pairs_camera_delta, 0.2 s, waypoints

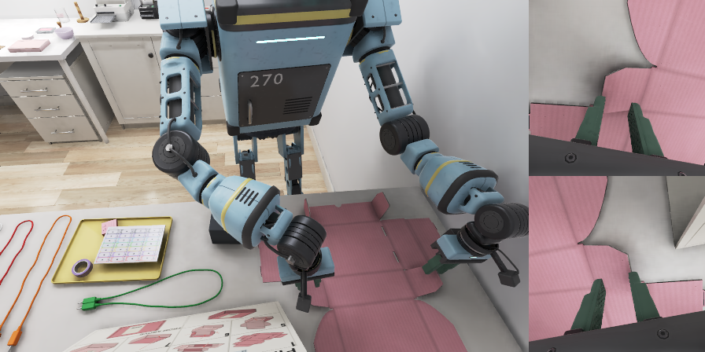R 103 254 636, 17 66 73, -98 20 5, 30. L 423 229 665, -20 69 70, -97 -6 -22, 30. Base. Camera 693, 1 -67 -74

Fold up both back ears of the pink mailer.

R: position x=-12 y=+8 z=+8 rotation rx=-1.6 ry=+1.9 rz=-1.7 | L: position x=+11 y=+6 z=+9 rotation rx=-1.9 ry=-1.4 rz=+1.3 | base forward=+0 left=+0 turn_left=+0.0
